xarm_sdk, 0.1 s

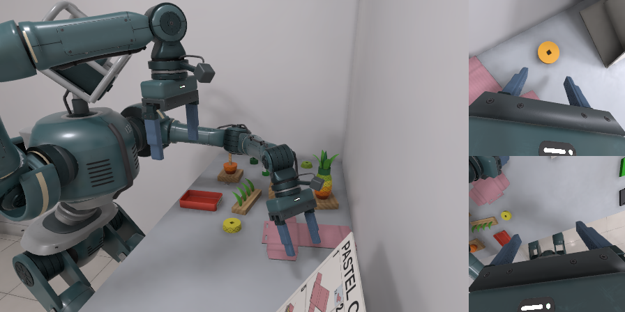R 403 -107 359, 0 0 -100, 0 -100 0, 110. L 630 31 90, 39 -27 -88, -54 -84 2, 72. Base. Camera 730 -563 535, -39 85 -35, 92 40 -3
right.set_servo_cartesian([402.7, -107.1, 358.6, -179.9, 0.0, -0.1])
right.set_gripper_position(850)
left.set_servo_cartesian([629.8, 31.2, 89.6, 178.8, -28.1, -32.4])
left.set_gripper_position(560)
base.move(0.0, 0.0, 0.0)

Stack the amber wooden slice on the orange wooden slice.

right.set_servo_cartesian([402.7, -107.2, 358.2, -179.9, 0.0, -0.1])
left.set_servo_cartesian([669.4, 6.7, 82.5, 178.8, -29.7, -34.4])
base.move(-0.3, 0.1, 0.0)
